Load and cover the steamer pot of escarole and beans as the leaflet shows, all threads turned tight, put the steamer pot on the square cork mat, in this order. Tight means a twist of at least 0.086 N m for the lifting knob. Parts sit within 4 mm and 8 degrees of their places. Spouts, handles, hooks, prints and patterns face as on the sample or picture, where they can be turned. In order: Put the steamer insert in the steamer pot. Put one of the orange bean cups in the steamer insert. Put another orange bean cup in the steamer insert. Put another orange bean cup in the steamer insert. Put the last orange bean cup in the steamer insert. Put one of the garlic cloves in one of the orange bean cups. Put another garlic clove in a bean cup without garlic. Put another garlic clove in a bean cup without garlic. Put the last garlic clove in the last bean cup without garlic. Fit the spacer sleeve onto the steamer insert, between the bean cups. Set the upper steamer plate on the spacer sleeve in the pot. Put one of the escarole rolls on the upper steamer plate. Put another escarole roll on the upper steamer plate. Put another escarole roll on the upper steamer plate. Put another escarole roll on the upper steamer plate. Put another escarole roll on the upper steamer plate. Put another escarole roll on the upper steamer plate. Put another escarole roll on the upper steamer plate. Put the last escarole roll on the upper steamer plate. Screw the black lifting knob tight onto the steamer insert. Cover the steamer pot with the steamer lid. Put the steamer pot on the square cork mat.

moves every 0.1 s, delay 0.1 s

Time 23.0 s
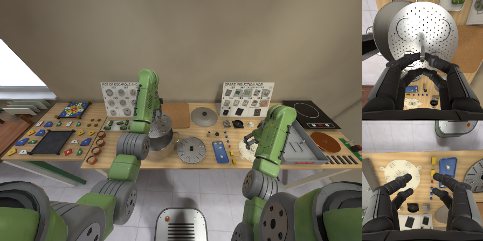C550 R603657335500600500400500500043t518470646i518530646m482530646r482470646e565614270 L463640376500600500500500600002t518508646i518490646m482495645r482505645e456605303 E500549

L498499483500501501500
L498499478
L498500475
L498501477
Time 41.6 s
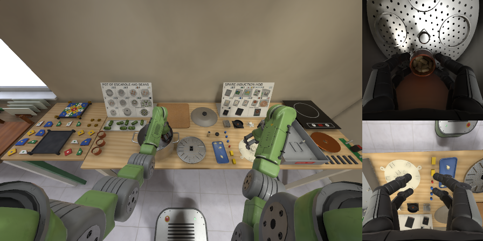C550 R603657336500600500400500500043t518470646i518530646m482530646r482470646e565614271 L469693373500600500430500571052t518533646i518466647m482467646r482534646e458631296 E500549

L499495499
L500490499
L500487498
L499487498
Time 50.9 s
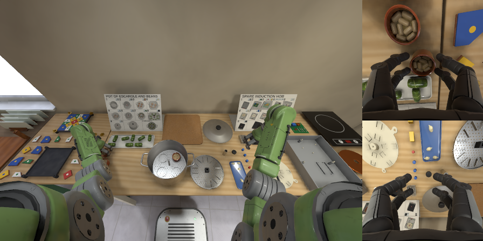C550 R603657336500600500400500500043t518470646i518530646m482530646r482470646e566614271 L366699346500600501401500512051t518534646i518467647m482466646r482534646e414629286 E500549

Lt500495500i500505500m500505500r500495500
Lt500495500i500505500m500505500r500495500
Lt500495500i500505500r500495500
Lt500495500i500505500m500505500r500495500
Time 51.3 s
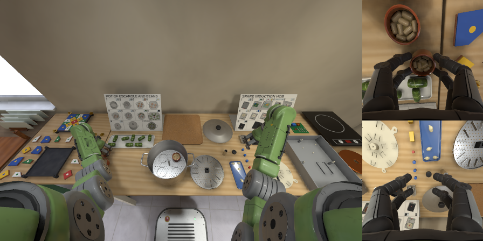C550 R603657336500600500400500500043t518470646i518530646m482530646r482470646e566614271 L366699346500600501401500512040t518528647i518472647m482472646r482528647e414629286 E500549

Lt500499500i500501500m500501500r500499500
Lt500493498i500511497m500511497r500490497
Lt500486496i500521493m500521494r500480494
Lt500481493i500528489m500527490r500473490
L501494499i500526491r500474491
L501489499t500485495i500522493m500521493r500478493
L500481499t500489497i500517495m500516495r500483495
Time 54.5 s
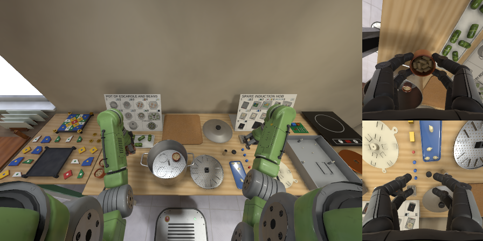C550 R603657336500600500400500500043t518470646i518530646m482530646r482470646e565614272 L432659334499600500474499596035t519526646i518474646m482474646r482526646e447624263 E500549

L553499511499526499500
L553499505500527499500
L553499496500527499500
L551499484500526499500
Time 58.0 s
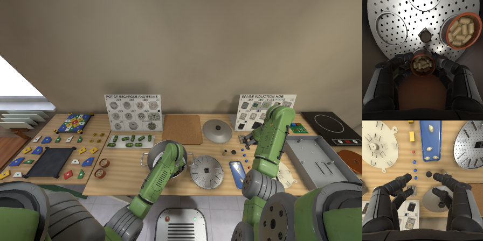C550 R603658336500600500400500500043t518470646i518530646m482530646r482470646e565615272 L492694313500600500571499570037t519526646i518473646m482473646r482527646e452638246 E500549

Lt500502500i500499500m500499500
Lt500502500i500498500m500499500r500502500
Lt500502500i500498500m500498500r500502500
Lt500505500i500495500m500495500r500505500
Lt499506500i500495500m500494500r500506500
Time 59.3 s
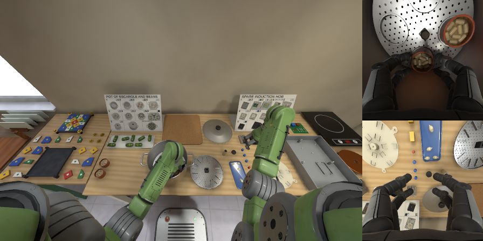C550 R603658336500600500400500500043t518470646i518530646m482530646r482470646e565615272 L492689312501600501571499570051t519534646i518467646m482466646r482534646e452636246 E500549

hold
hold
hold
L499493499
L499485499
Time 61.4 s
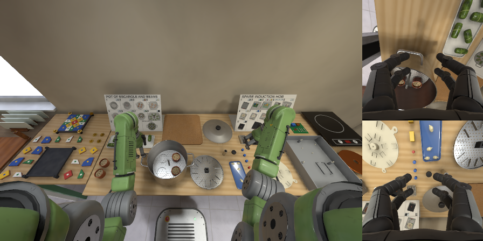C550 R603658336500600500400500500043t518470646i518530646m482530646r482470646e566615271 L433664333501600500466500594055t519536646i518465646m482465646r482535646e446626261 E500549

L446504499500470501500
L447508498500469501500
L447513498500468501500
L448516498500468501500
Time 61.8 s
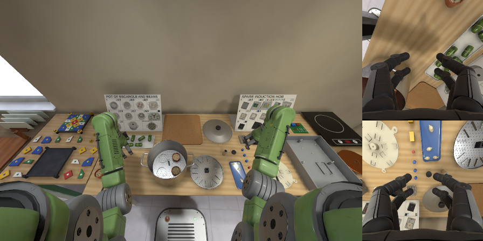C550 R603658336500600500400500500043t518470646i518530646m482530646r482470646e566615271 L410668333501600500427501568055t519536646i518465646m482465646r482535646e440629266 E500549

L449518498500468501500
L450519497500468501500
L450520497500468501500
L451520497501469502500
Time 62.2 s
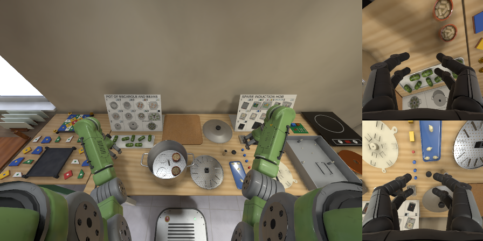C550 R603658336500600500400500500043t518470646i518530646m482530646r482470646e566615271 L388676332501600499403501526055t519536646i518465646m482465646r482535646e430633271 E500549

L456518498501472502500
L462515498500476501500
L473510498500483501500
L484506499501489501500
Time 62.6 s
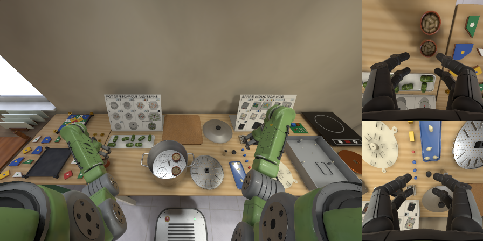C550 R603657336500600500400500500043t518470646i518530646m482530646r482470646e566615271 L371683331501600499401501490055t519536646i518465646m482465646r482535646e422634275 E500549

L494502500501495501500
L499500499
hold
hold
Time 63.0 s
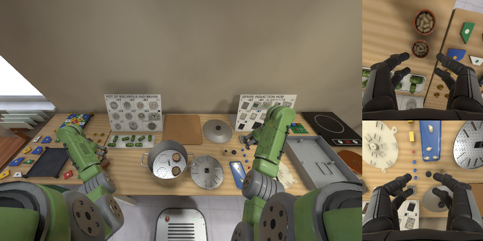C550 R603658336500600500400500500043t518470646i518530646m482530646r482470646e566615271 L369684331500600500401500485055t519536646i518465646m482465646r482535646e421634275 E500549

hold
hold
L501499499
L502499499
hold
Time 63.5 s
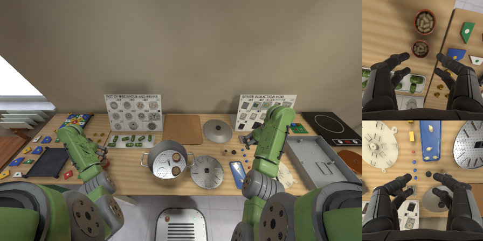C550 R603658336500600500400500500043t518470646i518530646m482530646r482470646e566615271 L370684331500600500401500486055t519536646i518465646m482465646r482535646e421634275 E500549

hold
hold
L501505497
L503513495
L505521492500499500500
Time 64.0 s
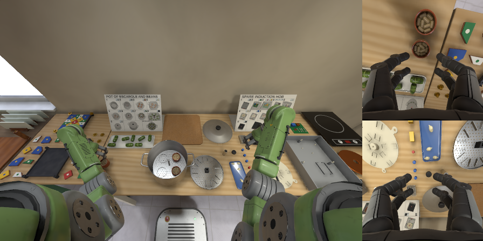C550 R603658336500600500400500500043t518470646i518530646m482530646r482470646e566615271 L370686331500600500401500486055t519536646i518465646m482465646r482535646e422635274 E500549

L505526490
L503523492
L502519496
L501515498
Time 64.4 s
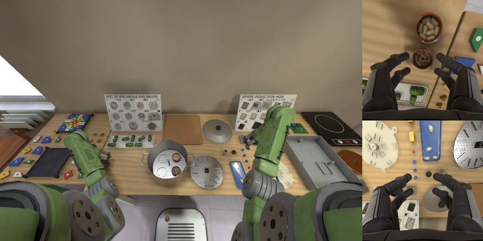C550 R603658336500600500400500500043t518470646i518530646m482530646r482470646e566615271 L371696328500600499401500485055t519536646i518465646m482465646r482535646e424638271 E500549

L501512499
L500506499
L500501499
hold
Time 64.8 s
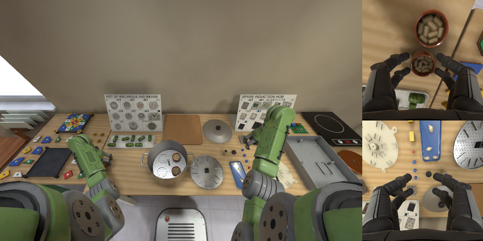C550 R603658336500600500400500500043t518470646i518530646m482530646r482470646e566615271 L372700328500600500401500485055t519536646i518465646m482465646r482535646e424639271 E500549

Lt500498500i500502500m500502500r500498500
Lt500495500i500505500m500504500r500496500
hold
Lt500496500i500505500m500504500r500496500
Lt500496500i500505500m500504500r500496500
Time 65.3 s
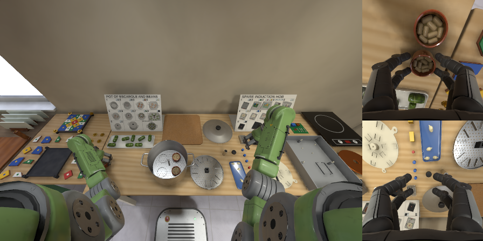C550 R603658336500600500400500500043t518470646i518530646m482530646r482470646e566615271 L372700328500600500401500485046t519531646i518469646m482468646r482532646e424639271 E500549

Lt500496500m500504500r500496500
Lt500496500i500504500m500504500r500496500
Lt500496500i500504500m500504500r500496500
Lt499500500i500501500m500501500r500499500
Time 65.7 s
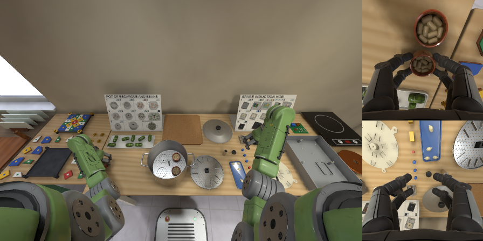C550 R603658336500600500400500500043t518470646i518530646m482530646r482470646e566615271 L372700328500600500401500485039t519528647i518472647m482471646r482529646e424639271 E500549

Lt500493498i500511497m500511497r500489497
Lt500486496i500521493m500521494r500479494
Lt500481494i500527490m500527491r500473491
L500498499i500525491
L500494499
L500489499
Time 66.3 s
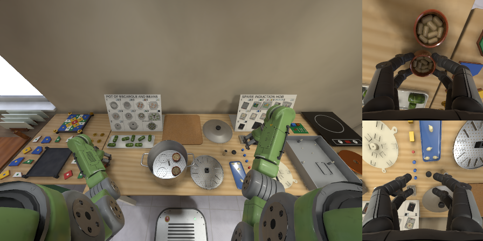C550 R603658336500600500400500500043t518470646i518530646m482530646r482470646e566615271 L372700327500600500401500485034t519525646i518475646m482474646r482527646e424639271 E500549

L501481499
L501475500
L501477499
L500484499
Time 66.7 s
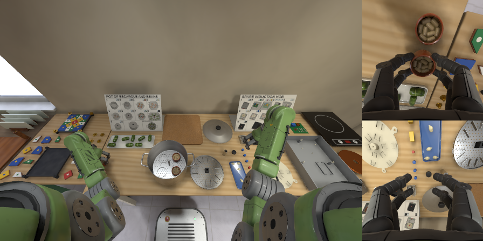C550 R603658336500600500400500500043t518470646i518530646m482530646r482470646e566615271 L372692328500600500401500485034t519525646i518475646m482474646r482527646e424637271 E500549

L500491499
hold
hold
hold
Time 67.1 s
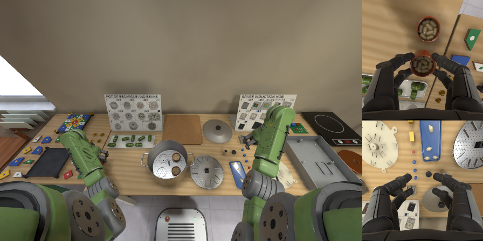C550 R603658336500600500400500500043t518470646i518530646m482530646r482470646e566615271 L372689328500600500401500485034t519525646i518475646m482474646r482527646e424637271 E500549

L501493499
L503485499
L511475500500498500500
L522470500500496500500
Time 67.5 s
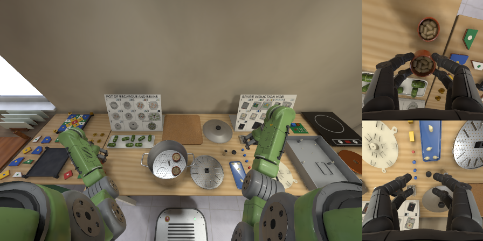C550 R603657336500600500400500500043t518470646i518530646m482530646r482470646e566615271 L375681328500600500402500483034t519525646i518475646m482474646r482527646e425636271 E500549

L536472501500493500500
L547476502500492500500
L551479503500491499500
L551480503500491499500
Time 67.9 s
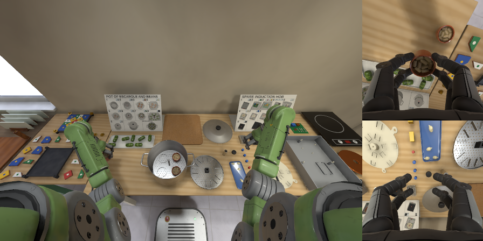C550 R603658336500600500400500500043t518470646i518530646m482530646r482470646e566615271 L392672329499600500404499472034t519525646i518475646m482474646r482527646e433635268 E500549

L551480503500491499500
L551480503500490499500
L551481503500490499500
L551482503499491499500
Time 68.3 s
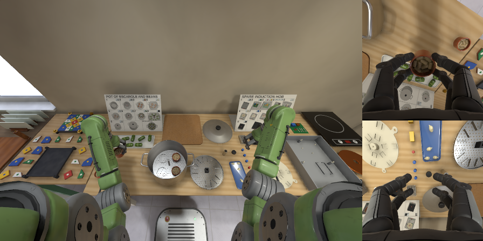C550 R603658336500600500400500500043t518470646i518530646m482530646r482470646e566615271 L416663331499600501410499457034t519525646i518475646m482474646r482527646e441630264 E500549

L552485506499491499500
L553490508500490499500
L552495510500490499500
L552498510500491499500
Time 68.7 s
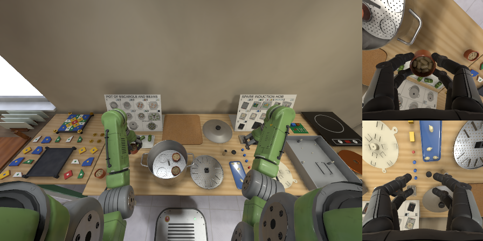C550 R603658336500600500400500500043t518470646i518530646m482530646r482470646e566615272 L436659334499600500416499446034t519525646i518475646m482474646r482527646e447625263 E500549

L553499507500491499500
L554499502501490499500
L552500496501490499500
L547504493500491499500
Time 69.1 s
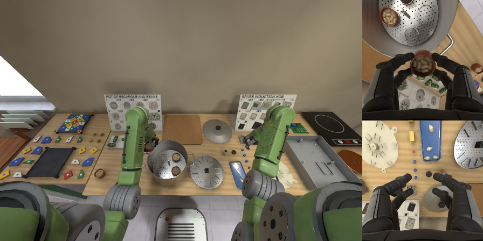C550 R603658336500600500400500500043t518470646i518530646m482530646r482470646e565615271 L462660335499600500426499433034t519525646i518475646m482474646r482527646e452625264 E500549

L535515493500494499500
L522527495500496499500
L510537498
L501542499
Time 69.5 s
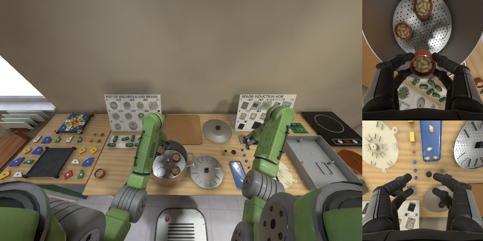C550 R603658336500600500400500500043t518470646i518530646m482530646r482470646e565615272 L470670334499600500429499429034t519525646i518475646m482474646r482527646e454634264 E500549

L499543499
L499539499
L499529498
L499518498
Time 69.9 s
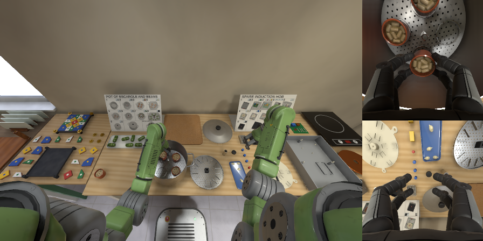C550 R603658336500600500400500500043t518470646i518530646m482530646r482470646e566615271 L470687334500600499429500429034t519525646i518475646m482474646r482527646e454643261 E500549

L499508499
L499502499
Le499481495
hold
hold
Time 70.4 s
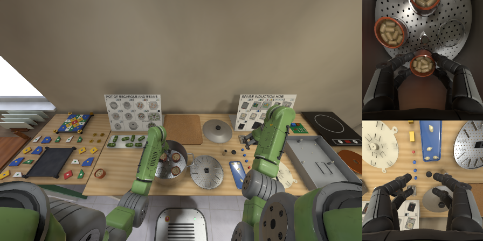C550 R603658336500600500400500500043t518470646i518530646m482530646r482470646e565615271 L470690334500600500429500429034t519525646i518475646m482474646r482527646e454644260 E500549

hold
hold
L499499498
hold
L499499499
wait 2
L498501500
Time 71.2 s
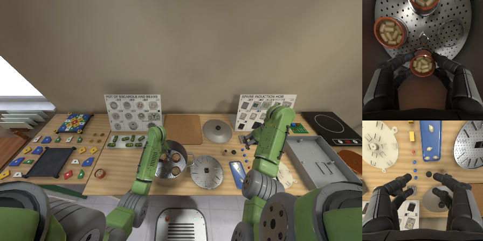C550 R603658336500600500400500500043t518470646i518530646m482530646r482470646e565615271 L470690334500600500429500430034t519525646i518475646m482474646r482527646e454644260 E500549

L497504502
L497506502
L498506500
L499506500
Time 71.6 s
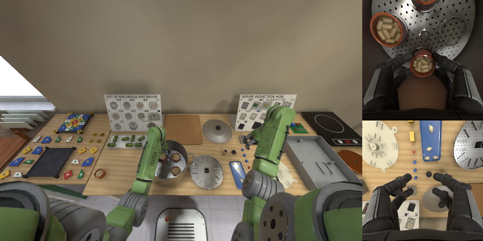C550 R603658336500600500400500500043t518470646i518530646m482530646r482470646e565615271 L469692335500600500429500430034t519525646i518475646m482474646r482527646e454644261 E500549

L499505499t499488496i501518494m501519494r501481494
L499503499t500496499i500506499m500507499r500493499
Lt500501500i500499500m500499500r500501500
Lt500501500i500499500m500499500r500501500
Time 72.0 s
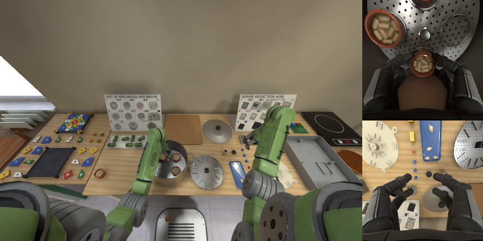C550 R603658336500600500400500500043t518470646i518530646m482530646r482470646e565615271 L469694335500600500429500430037t519527646i518473646m482472646r482528646e454645261 E500549

Lt500502500i500499500m500499500r500502500
Lt500502500i500498500m500498500r500502500
Lt500506500i500494500m500495500r500505500
Lt499506500i500493500m500494500r500506500
Lm500496500r500504500
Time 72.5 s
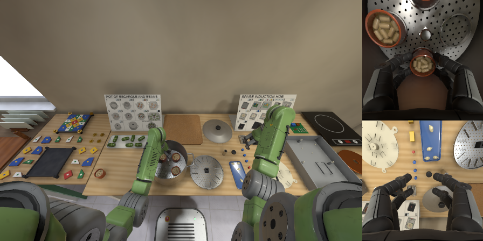C550 R603658336500600500400500500043t518470646i518530646m482530646r482470646e565615271 L469694335500600500429500430047t519532646i518469646m482468646r482533646e454645261 E500549

Li500497500r500501500
L500499498i500499500
L500495499
L499490499
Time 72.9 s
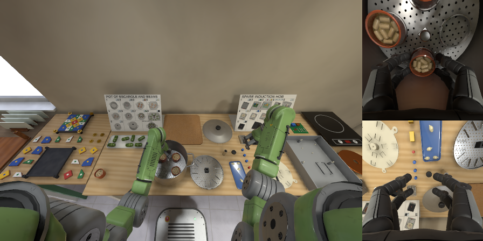C550 R603658336500600500400500500043t518470646i518530646m482530646r482470646e565615271 L469692335500600500429500429052t518534646i518466646m482466646r482534646e454645261 E500549

L499487499
L499487499
L500491499
hold
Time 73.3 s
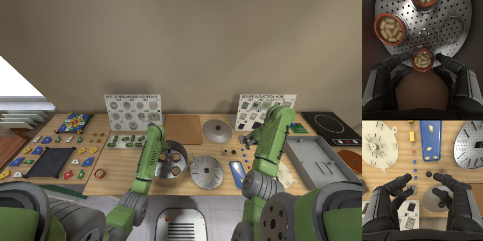C550 R603658336500600500400500500043t518470646i518530646m482530646r482470646e565615271 L469688335500600500429500429052t518534646i518466646m482466646r482534646e454643261 E500549

hold
hold
L499494499
L499486499
L501474497
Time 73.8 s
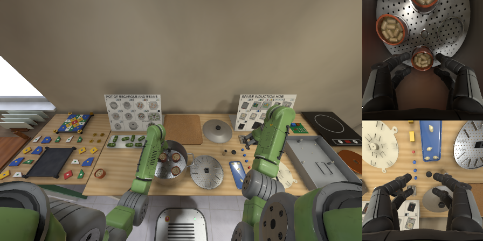C550 R603658336500600500400500500043t518470646i518530646m482530646r482470646e565615271 L469685335500600500429500430052t518534646i518466646m482466646r482534646e454642262 E500549

L502464496
L499458497500499500500
L494459498500498500500t500502500i500498500m500498500r500502500
L482470498500493500500
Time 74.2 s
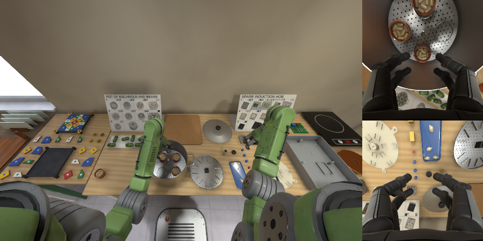C550 R603658336500600500400500500043t518470646i518530646m482530646r482470646e565615271 L469671334500600501430500429052t518534646i518466646m482466646r482534646e454634263 E500549

L469483498500488500500
L458492497500485500500
L451498497499482500500
L448500497499480500500
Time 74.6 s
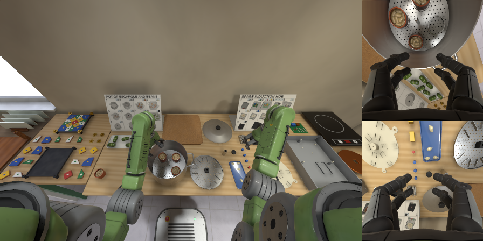C550 R603658336500600500400500500043t518470646i518530646m482530646r482470646e565615271 L452664333501600500448500415055t518536646i518464646m482465646r482536646e450630261 E500549

L448500497500480500500
L448500496500480501500
L449501496500480501500
L449503494500481501500
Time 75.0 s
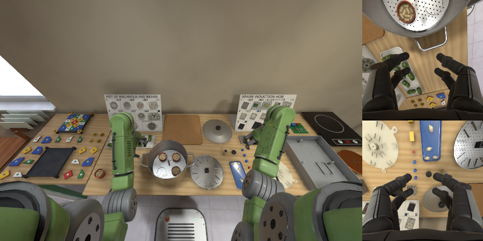C550 R603658336500600500400500500043t518470646i518530646m482530646r482470646e566615271 L432664332501600500472500404055t518536646i518464646m482465646r482536646e446630262 E500549

L450505491500481501500
L451509487500480501500
L452512484500480501500
L454515481500481501500
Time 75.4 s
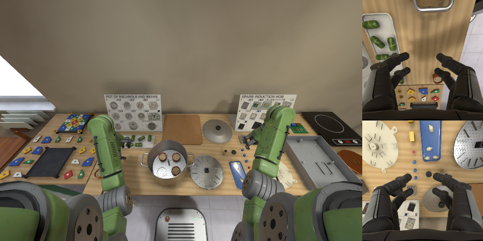C550 R603658336500600500400500500043t518470646i518530646m482530646r482470646e566615271 L408668327501600500505500400055t518536646i518464646m482465646r482536646e440633263 E500549

L456516480500481501500
L456517480500481501500
L457517480500481501500
L456517479500480501500
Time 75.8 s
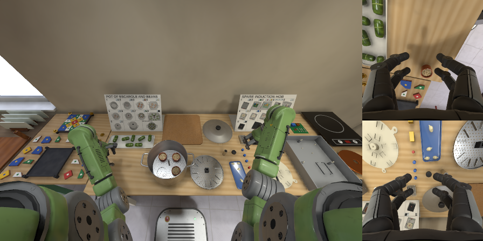C550 R603658336500600500400500500043t518470646i518530646m482530646r482470646e566615271 L391675320501600500530500405055t518536646i518464646m482465646r482536646e434639262 E500549

L457516480500481501500
L460515482500483501500
L466513484500485501500
L476508488500489501500
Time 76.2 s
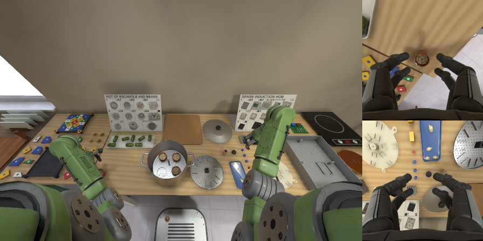C550 R603658336500600500400500500043t518470646i518530646m482530646r482470646e566615271 L371683311501600500557500418055t518536646i518464646m482465646r482536646e427641263 E500549

L486505492500494501500
L494502496500497501500
hold
hold
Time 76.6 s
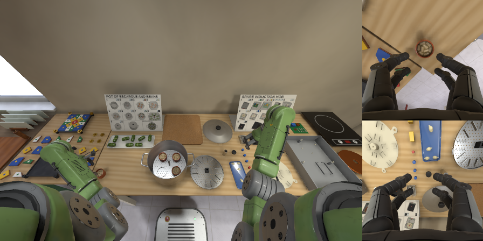C550 R603658336500600500400500500043t518470646i518530646m482530646r482470646e566615271 L367685309500600500563500422055t518536646i518464646m482465646r482536646e425641263 E500549

hold
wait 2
L501499499
hold
hold
